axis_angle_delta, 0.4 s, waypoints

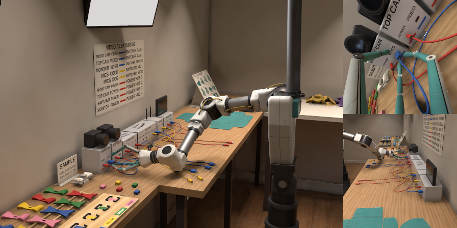R 790 2 39, 97 0 -25, -25 1 -97, 41, tips 0 -40 199, 18 10 199, -17 10 200. Base. Camera -145 1704 717, 35 -91 -22, -93 -36 0

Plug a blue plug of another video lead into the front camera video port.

position: -5.6 -0.9 4.9; rotation: 0.17 0.72 -0.67 32.7; gripper: 4.1; index: 0.1 0.1 0.0; middle: 0.0 0.0 0.0
